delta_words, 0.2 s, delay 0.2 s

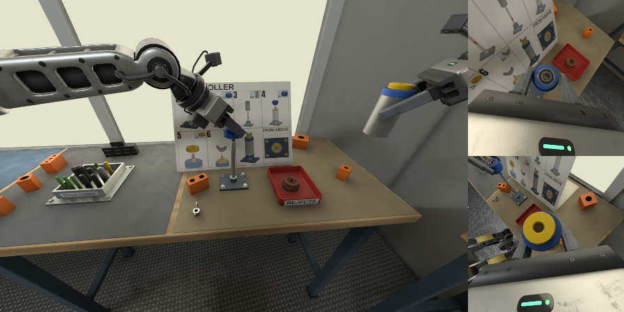R 345 113 356, -62 71 35, 50 0 87, 50. L -2 166 374, 57 71 40, 57 0 -82, 50. Base. Head 0 34. Camera 1159, 0 56 83, 100 0 0

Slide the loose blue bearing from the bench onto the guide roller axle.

R up 1 tipaway 0 close 10 L left 1 down 8 near 1 close 10 B500500500 E500501
